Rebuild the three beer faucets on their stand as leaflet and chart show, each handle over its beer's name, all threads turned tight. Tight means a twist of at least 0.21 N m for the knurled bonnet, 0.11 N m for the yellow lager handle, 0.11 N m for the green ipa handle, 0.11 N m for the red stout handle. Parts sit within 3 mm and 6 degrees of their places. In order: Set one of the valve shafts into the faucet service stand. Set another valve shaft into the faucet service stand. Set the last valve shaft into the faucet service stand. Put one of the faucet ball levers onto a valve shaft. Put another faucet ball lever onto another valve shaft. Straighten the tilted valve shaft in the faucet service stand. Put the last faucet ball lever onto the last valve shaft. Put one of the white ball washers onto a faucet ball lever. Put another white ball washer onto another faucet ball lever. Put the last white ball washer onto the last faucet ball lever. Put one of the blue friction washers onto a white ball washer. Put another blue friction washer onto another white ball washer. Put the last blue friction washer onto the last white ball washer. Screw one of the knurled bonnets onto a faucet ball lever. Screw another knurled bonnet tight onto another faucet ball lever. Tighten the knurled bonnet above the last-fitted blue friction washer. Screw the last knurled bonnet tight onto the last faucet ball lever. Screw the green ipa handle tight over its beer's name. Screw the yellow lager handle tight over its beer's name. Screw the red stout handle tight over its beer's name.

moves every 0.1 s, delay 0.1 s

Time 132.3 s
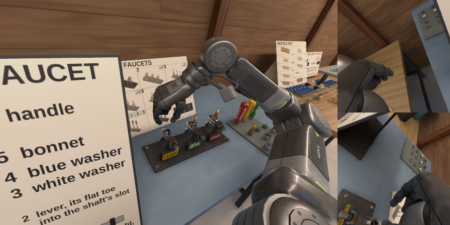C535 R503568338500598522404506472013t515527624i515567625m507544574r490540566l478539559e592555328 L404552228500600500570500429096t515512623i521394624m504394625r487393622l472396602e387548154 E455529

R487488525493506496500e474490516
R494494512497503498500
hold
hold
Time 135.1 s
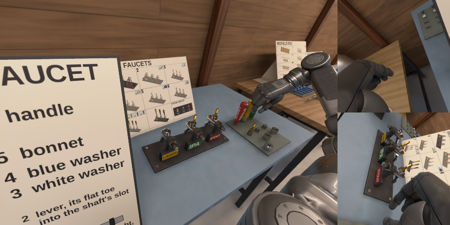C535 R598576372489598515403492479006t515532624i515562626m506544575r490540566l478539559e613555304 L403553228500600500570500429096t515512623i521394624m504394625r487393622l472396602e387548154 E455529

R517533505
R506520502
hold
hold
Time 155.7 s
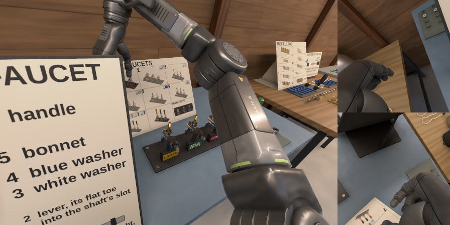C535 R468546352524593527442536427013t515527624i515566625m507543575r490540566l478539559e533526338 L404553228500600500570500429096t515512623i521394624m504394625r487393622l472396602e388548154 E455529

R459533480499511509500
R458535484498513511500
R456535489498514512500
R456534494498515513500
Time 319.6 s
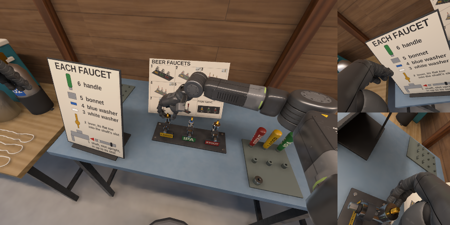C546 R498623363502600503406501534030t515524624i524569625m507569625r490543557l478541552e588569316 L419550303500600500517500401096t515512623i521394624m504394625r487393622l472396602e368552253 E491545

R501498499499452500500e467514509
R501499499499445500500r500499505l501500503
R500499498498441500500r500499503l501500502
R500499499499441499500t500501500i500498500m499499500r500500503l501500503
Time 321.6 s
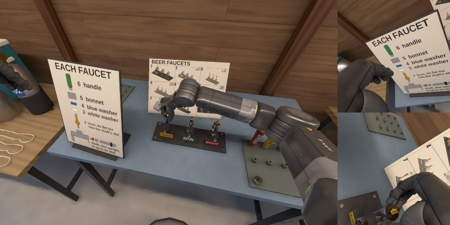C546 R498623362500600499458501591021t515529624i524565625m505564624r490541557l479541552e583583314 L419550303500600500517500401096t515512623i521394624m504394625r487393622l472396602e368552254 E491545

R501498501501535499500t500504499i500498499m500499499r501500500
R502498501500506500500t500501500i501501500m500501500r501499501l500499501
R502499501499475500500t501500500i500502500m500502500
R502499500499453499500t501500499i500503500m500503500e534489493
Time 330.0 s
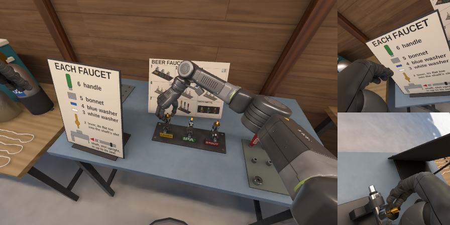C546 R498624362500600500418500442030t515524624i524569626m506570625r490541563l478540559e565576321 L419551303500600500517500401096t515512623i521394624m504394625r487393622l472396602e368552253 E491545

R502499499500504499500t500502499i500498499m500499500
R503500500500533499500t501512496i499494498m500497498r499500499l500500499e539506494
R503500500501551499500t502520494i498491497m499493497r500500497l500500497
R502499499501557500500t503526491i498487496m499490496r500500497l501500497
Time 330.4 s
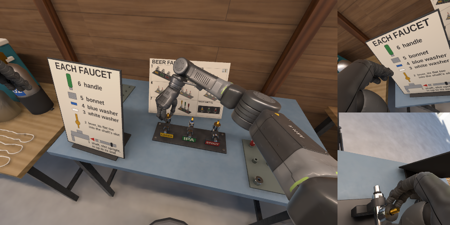C546 R498624362501600500422500438023t515528624i524566625m506566624r490540566l479539559e564574321 L419551303501600500517500401096t515512623i521394624m504394625r487393622l472396602e369552253 E491545

R501499499501557501500t505535484i497480492m499484493r500500497
R500499500500553501500t505534485r500500497l501501497
R500498500500550501500t505532486i497480493m500485494r500500497
R499498500501548501500t505528489i497483495m500487495r500500497l500500498e516504492
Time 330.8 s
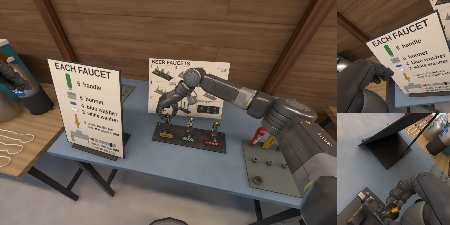C546 R498624363501600500400501508019t514531623i525565625m505565624r490540562l479539556e583577316 L419550303500600500517500401096t515512623i521394624m504394625r487393622l472396602e368552253 E491545

R500499500501547500500t505524491i497487496m500490496r500500497l500500498e506519491
R500499501500549500500t504519494i497490497m500493497l500500498e496524493
R500499501500553500500t503514496i498492498m500496498r500501498l500501498
R500499501501557500500t502508498i498495499m500499500
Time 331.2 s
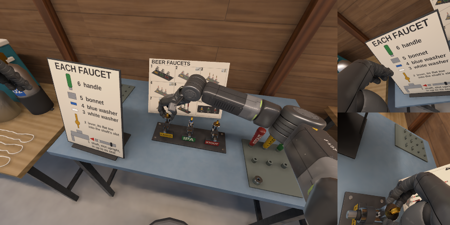C546 R498624363501600499426501567020t515529624i525565625m506564624r491540558l479540553e587582313 L419550303500600500517500401096t515512623i521394624m504394625r487393622l472396602e368552254 E491545

R501499502501560500500t502506499i498496499m501500500r499501499l500501499
R501499502501559500500r499501499l500501499
R501499501500541499500t502510498i499495499r499502499
R502499501500519499500t502514497m500498500l500501500
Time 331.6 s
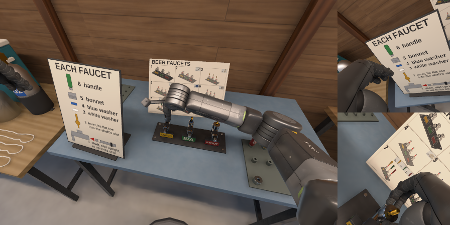C546 R498624363499600500494500600023t515526625i523564625m507564624r490541557l479541551e575588315 L419551303500600500517500401096t515512623i521394624m504394625r487393622l472396602e368552254 E491545

Rm499497499
Rt503513497m499498499
Rt503511497i500498499m500499499r500501499
R502499501500499499500t502506499
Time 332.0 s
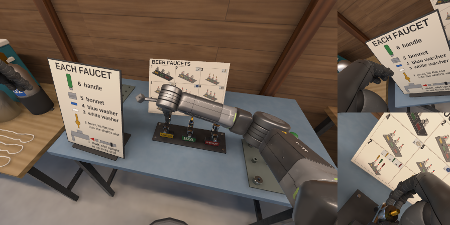C546 R498624363499600500510500599022t514526625i523563625m506564624r490542556l478542551e571589315 L419551303500600500517500401096t515512623i521394624m504394625r487393622l472396602e368552254 E491545

R502499501500495499500t500501500i500499500m500500501r500499500
R501499500499483499500t500499500i500501500m500501500r500499500e515492500
R501500500499463499500t500499500i500502500m500502500
R502500499499447499500t500499500i500503500m500503500
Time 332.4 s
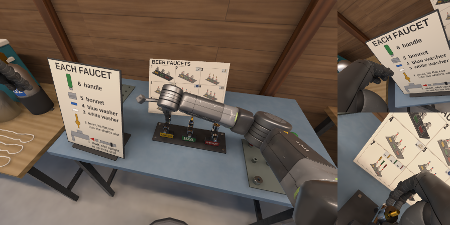C546 R498624363500600500501500600025t514524625i524563625m506564624r490542556l478542551e574588315 L419551303501600500517500401096t515512623i521394624m504394625r487393622l472396602e368552254 E491545

R503500499499441500500t499499499i500503500m500503500
R502499499499442501500t499499499e526482496
R501499499500446501500t500500499i500503500m500501500r500499502l500499502
R501499499500451501500t501501500m500501501r500499504
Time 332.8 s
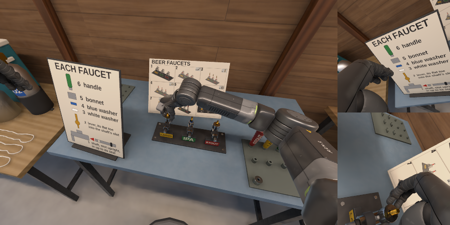C546 R498624363501600499434501575030t514523624i524567625m506567624r490542556l478542551e585582313 L419551303500600500517500401096t515512623i521394624m504394625r487393622l472396602e368552253 E491545

R501499498500452501500m500501501l501498505
R500498498499451501500r500499506l500499504
R501498499499449500500t500501500m500501500l500500503
R500499499500445500500r500500504l500500502
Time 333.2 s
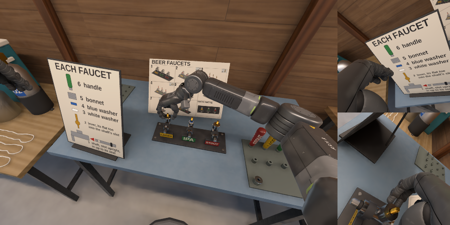C546 R498624363501600500402501518030t515523624i524569625m506569625r490541561l478540556e584580315 L419551303500600500517500401096t515512623i521394624m504394625r487393622l472396602e368552253 E491545

R501499499500441501500r500500502
R500499498500439501500r500500502l501500501e439483517
R500498498500446500500t500503500i500497500m500497500l501499502
R501498498500471500500t500505500i500496500m500496500
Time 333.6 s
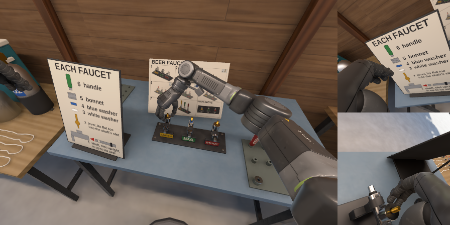C546 R498624363500600500417500444030t515524624i524569625m506569625r490540565l478540558e565577320 L419551303500600500517500401096t515512623i521394624m504394625r487393622l472396602e368552253 E491545

R502499498500501499500t500502500i500498500m500498500
R503499500500531499500t501513497i499495499m500496498r500500498l500500499e536507495
R503500500501550499500t503527490i498489496m499489495r500500497l500500497
R503500499500558500500t505536484i498483494m499485493r500500497l501500497
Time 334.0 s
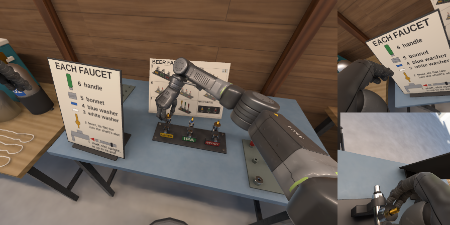C546 R498624362500600500423501436024t514527624i524566625m506566624r490540566l479539559e563575321 L419551303501600500517500401096t515512623i521394624m504394625r487393622l472396602e369552253 E491545

R501499499501558501500t506532486r500500497l501501497
R500498499500554501500t507532486i497480493m500484493r500500497e541499486
R499498499501551501500t507530487i497481494m500485494r500500497l500500498
R499498499500548500500t506525491i497486496m500489496r500500497l500500498e517506491
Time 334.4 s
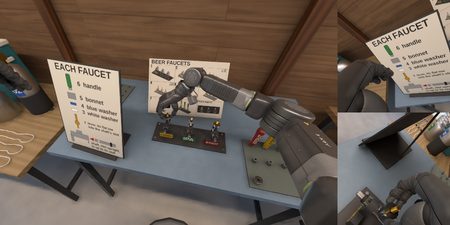C546 R498624363501600500400501508019t513531623i524566625m506564624r490540562l479540555e582578316 L419550303500600500517500401096t515512623i521394624m504394625r487393622l472396602e368552253 E491545

R499498499501548500500t505522492i498488496m500492497l500501498e507515492
R499499499501550500500t504517495i498491498m500495498r500501497l500501498
R499498500501552500500t504512496i498493498m500497499l500501498
R499499501501554500500t503509498i498495499m500499500r500501498
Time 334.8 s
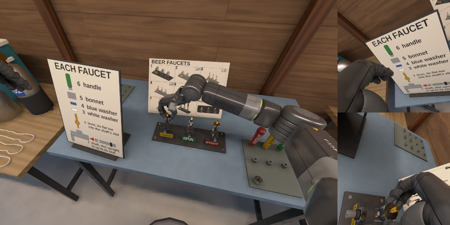C546 R498624363501600499426501567020t514530624i524566625m506563624r490540559l479541553e587581313 L419550303500600500517500401096t515512623i521394624m504394625r487393622l472396602e368552254 E491545

R500499501501557500500t503509498r500501499l500501499
R500498501501558500500i499495499
R500498501501540499500t501505499i500498500
R500498501501513499500t500501500i500501500m500501500r500499501l500499500
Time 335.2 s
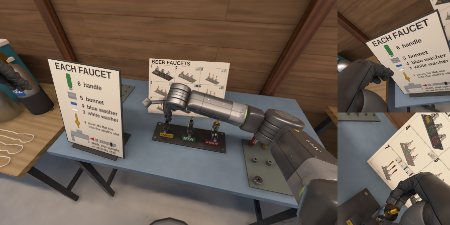C546 R498624363499600499492501600022t514527624i523565625m506563624r490541557l478542551e576586315 L419550303500600500517500401096t515512623i521394624m504394625r487393622l472396602e368552254 E491545

R500499502500480499500t501500500i500502500e515492499
R501499501500456500500t502500500i500503500m500502500
R502499500500445500500t502500499i500503500m500502500
R502499499501445500500i500501500e530484494
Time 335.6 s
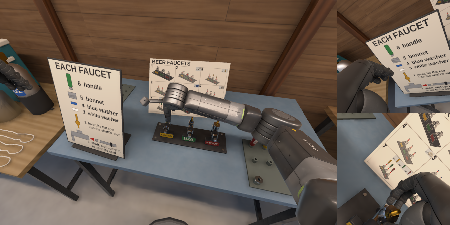C546 R498624363500600499479501598026t514524625i523567625m506565624r490540558l478541551e579585315 L419551303501600500517500401096t515512623i521394624m504394625r487393622l472396602e368552254 E491545

R501498500501447501500
R500498500500450501500
R500499499500452501500t500499500m500501500r500500501l501500501
R500498499500452501500r500500502l501499503
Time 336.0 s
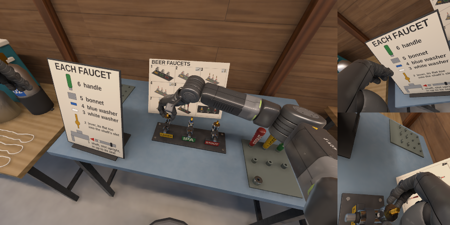C546 R498624363501600499420501560027t514525624i523568625m506566624r490540558l478541551e587579313 L419551303500600500517500401096t515512623i521394624m504394625r487393622l472396602e368552253 E491545

R501498499500452501500i500501500m500501500r500500503
R501499499500451501500m500502500r500500504l500499503
R501499499500447500500t501500501m500502501r500500504l500499504
R500499499500443500500r499501503
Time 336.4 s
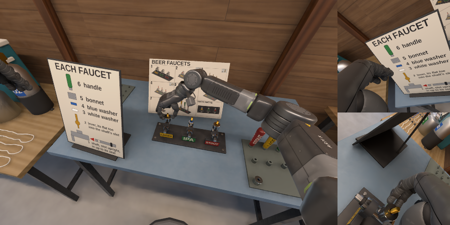C546 R498624363501600500400501499029t514524624i523569625m506568624r490540561l479540554e581579316 L419551303500600500517500401096t515512623i521394624m504394625r487393622l472396602e368552253 E491545

R500498499500440500500r500500502l500500503e438483517
R501498498500448500500t500503500i500497500m501497500r500500503l500500502
Rt500505500i500496500m501495500
R502499499500501499500t500502500i500501500m500499500
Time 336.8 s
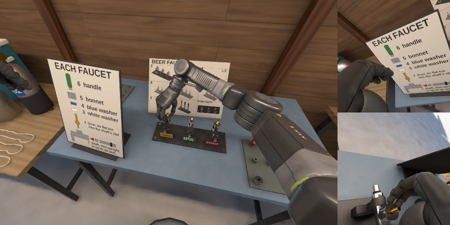C546 R498624362500600500429500430028t515525624i523568625m506568625r490540565l478539559e560574322 L419550303500600500517500401096t515512623i521394624m504394625r487393622l472396602e368552253 E491545

R503500500500531499500t501516496i499494499m499494498r500500499l501500499e535506495
R503500500501550500500t502525491i499489496m499490495r500500497l501501497
R502499499501557500500t503523492i499489497
R501499498500556501500t504522492i498488496m500490495r500500497l501500497e551504485
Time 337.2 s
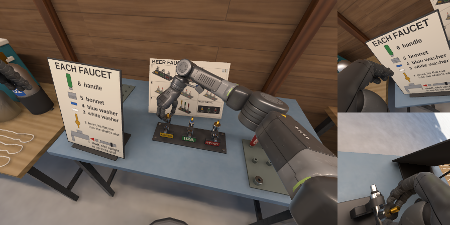C546 R498624363501600500412501452021t514530624i524567625m506565625r490540565l479539558e569576320 L419551303500600500517500401096t515512623i521394624m504394625r487393622l472396602e369552253 E491545

R500498499500553501500t505523492i498486496m500489496r500500497l500500498
R499498499501550501500t505525491m500488496r500500497l500500498
R499499499501548500500t505524491m500489496r500500497l500500498e518505491
R499499499501548501500t505521492i498489496m500492496r500500497l500501498e507521490
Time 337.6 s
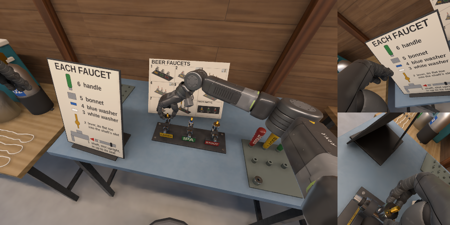C546 R498624363501600500403501523019t514530624i524566625m506564624r490540561l479540555e585576315 L419551303500600500517500401096t515512623i521394624m504394625r487393622l472396602e368552253 E491545

R499499500501549501500t505518494i498491498m500494497l500501498e497527492
R499498500501552500500t505516495i498492498m500495498r500501498l500501498
R499498500500556500500t504515496m500496499
R499498501501559500500t504514496i498493498m500497499r499501498l500501499
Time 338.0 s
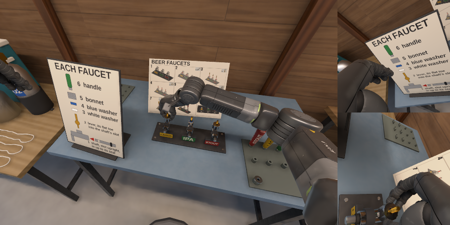C546 R498624363501600499438501578020t514529624i524566625m506563624r490541558l479541552e585583313 L419550303500600500517500401096t515512623i521394624m504394625r487393622l472396602e368552254 E491545

R499498502501559500500r499501499
R499498502501543499500t504513496i499495498m500498499
R500498502501521499500t504515496r500502499
R500498502t505518495i499494499m500497499
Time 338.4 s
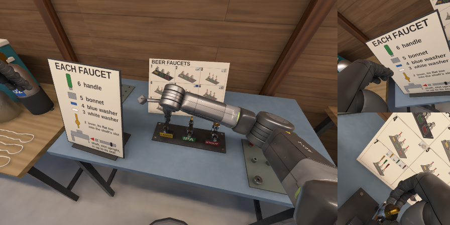C546 R498624363499600499506501600021t514528624i523565625m506563624r490542556l478542551e572589315 L419550303500600500517500401096t515512623i521394624m504394625r487393622l472396602e368552254 E491545

Rt506523493i499492498m500495498
Rt506524492m500494498
R500498502501498500500t504515496i499495499m500497499
R500498502501495500500t501502500i500499500m500499500
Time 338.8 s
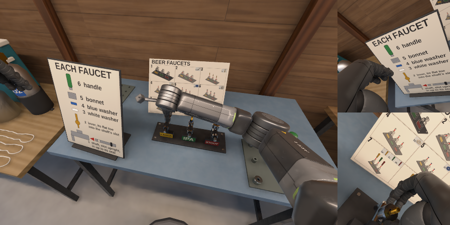C546 R498624363500600499511501599020t513528624i523565625m506562624r490543556l478542551e571589316 L419550303500600500517500401096t515512623i521394624m504394625r487393622l472396602e368552254 E491545

R500498502500484500500t500499500i500501500m500501500
R500499502500465500500t500499500i500502500m500502500e527490497
R500499501500448500500t500499500i500503500m500503500
R502499499500441500500i500501500
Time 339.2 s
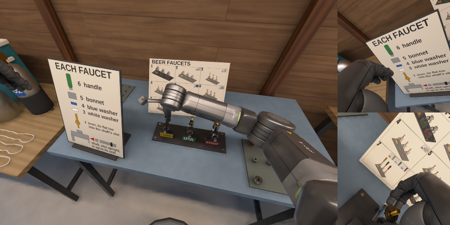C546 R498624363500600499489501599025t513525625i523566625m505564624r490543556l478542551e576587315 L419551303501600500517500401096t515512623i521394624m504394625r487393622l472396602e368552254 E491545

R502498499500442500500t499501499e526482496
R502498500500447501500
R501498500500450501500t501500500i500501500m500502500r500498504l500499503
R500499499500451501500
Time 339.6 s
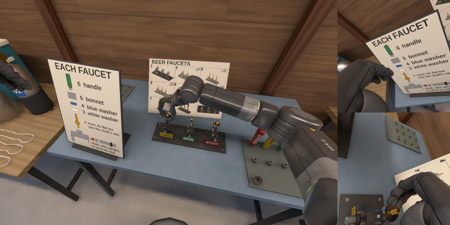C546 R498624363501600499423502564027t513525624i523567625m505566624r490543556l478542551e586581313 L419550303500600500517500401096t515512623i521394624m504394625r487393622l472396602e368552254 E491545

R500499499500451501500r500500503l501499504
R501499499500450501500r500500503l501499504
R501499499500446501500i500501500m501501501r500500503l501499504
R501498498500441501500t501500500l500499503
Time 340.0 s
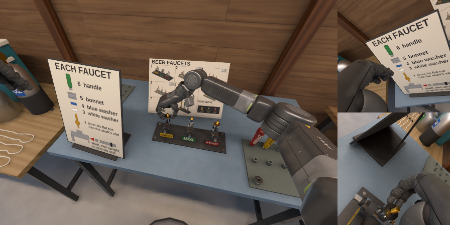C546 R498624363501600500400501503029t514524624i523568625m505568624r490542560l479540556e581580316 L419551303500600500517500401096t515512623i521394624m504394625r487393622l472396602e368552253 E491545

R500499498500440500500r500500502e440483517
R500498498500445500500t501504500i500498500m500497500r500499504l500500502
R501498499500469500500t500505500i500496500m500496500
R502498499500497500500r500499502
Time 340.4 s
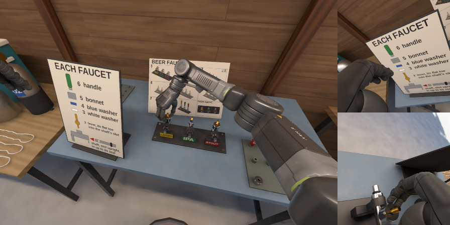C546 R498624362500600500427500431028t515525624i523569625m506568625r490541564l478539559e560575321 L419551303500600500517500401096t515512623i521394624m504394625r487393622l472396602e368552253 E491545

R503500500501528499500t500506499i500499500m500498499e534506496
R503500500501548499500t501519494i499494498m500493497r500500497l501500498
R502500499500558500500t503529489i498487496m499487494
R501499499500559500500t504526490m499488495r500500497l501500497
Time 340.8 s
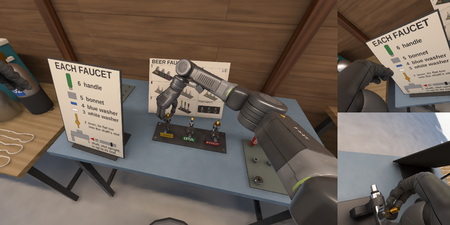C546 R498624363501600501413501450022t514529624i524567625m506565625r490540566l479539559e568576320 L419550303500600500517500401096t515512623i521394624m504394625r487393622l472396602e369552254 E491545

R500499499500555501500i498486496m499487495r500500497e542499486
R499499499501550501500t504524492r500500497l501500497
R499499500501548501500t504521493i498488497m500490497r500500497e519505490
R499499500500548500500t503519494i499491497m500492497r500500497l500500498e505523490
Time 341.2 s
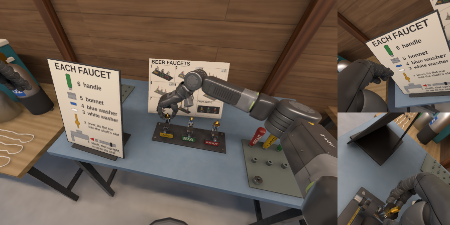C546 R498624363501600500403501523020t515530624i524566625m505564624r490540562l479539556e585577315 L419551303500600500517500401096t515512623i521394624m504394625r487393622l472396602e368552253 E491545

R500499500500549500500t503516495i499494498m500495498l500500498e496528492
R500499501501553500500t502512497i499495499m500497499r500501497l500500498
R500499501501556500500t502509498i499496499m501498499l500501498
R500499501501560500500
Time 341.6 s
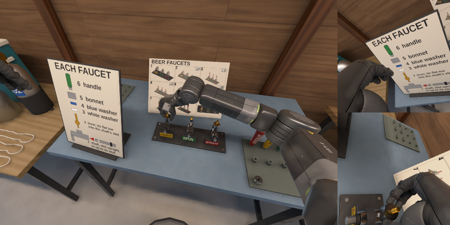C546 R498624363501600499437501578021t515528624i524566625m506563625r490540558l479539553e585585312 L419550303500600500517500401096t515512623i521394624m504394625r487393622l472396602e368552254 E491545

R500499502500559500500t502509498i499497499
R500499502501539499500t501504499i500499500m500499500
R500499501501513499500t501501500i500501500m499500500l500499501
R501499501500481499500t502500500i500502500m499501500
